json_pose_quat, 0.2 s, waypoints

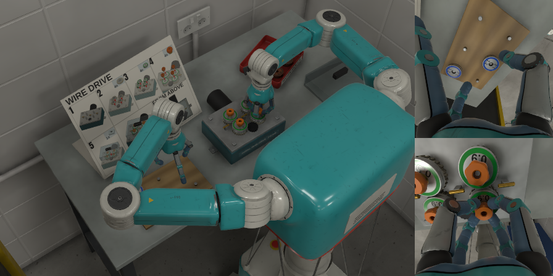R 357 -66 119, 0 1 -100, -85 -52 0, 20, tips 0 -16 123, 17 0 123, 0 17 122, -17 0 122. L 378 272 149, 1 0 -100, -33 -94 0, 60, tips 0 36 123, 90 0 114, 0 -37 123, -96 0 109. Base. Camera -376 769 1453, 46 -38 -80, -66 -75 -1
{"right": {"position": [0.357, -0.066, 0.119], "rotation": [0.003, -0.873, 0.488, 0.001], "gripper": 0.020, "thumb": [0.000, -0.016, 0.123], "index": [0.017, 0.000, 0.123], "middle": [0.000, 0.017, 0.122], "ring": [-0.017, 0.000, 0.122]}, "left": {"position": [0.378, 0.272, 0.149], "rotation": [0.000, -0.986, 0.167, -0.005], "gripper": 0.060, "thumb": [0.000, 0.036, 0.123], "index": [0.090, 0.000, 0.114], "middle": [0.000, -0.037, 0.123], "ring": [-0.096, 0.000, 0.109]}, "base": [0.000, 0.000, 0.000]}

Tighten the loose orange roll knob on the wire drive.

{"right": {"position": [0.357, -0.065, 0.119], "rotation": [0.003, -0.720, 0.694, 0.001], "gripper": 0.005, "thumb": [0.000, 0.008, 0.108], "index": [-0.012, 0.000, 0.104], "middle": [0.000, -0.012, 0.103], "ring": [0.012, 0.000, 0.102]}, "left": {"position": [0.378, 0.273, 0.149], "thumb": [0.000, 0.036, 0.122], "index": [0.095, 0.000, 0.110], "middle": [0.000, -0.036, 0.123]}}
